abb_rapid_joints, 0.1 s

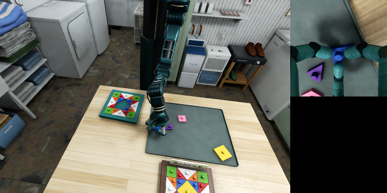R joints 45 42 68 24 -78 144, 512 -371 14, 0 0 -100, -99 13 0, 24, tips 0 -21 137, 17 10 136, -17 10 136. Torso joints 603. Base. Camera 835 -667 732, -58 36 -73, 50 87 4
MoveAbsJ [45.1,42.2,68.1,23.8,-78.0,144.1], vmax, fine, tool0;
g_MoveTo 24.0;
Set_thumb [0.0,-20.8,136.7];
Set_index [17.2,10.0,136.3];
Set_middle [-17.5,10.1,136.3];
Set_torso [602.7];
Set_base [0.0,0.0,0.0];

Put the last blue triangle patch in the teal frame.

MoveAbsJ [45.1,42.2,68.1,23.8,-77.9,144.1], vmax, fine, tool0;
g_MoveTo 21.1;
Set_thumb [0.0,-17.8,136.7];
Set_index [15.2,8.9,136.3];
Set_middle [-15.5,9.1,136.3];
Set_base [-0.2,0.0,0.0];
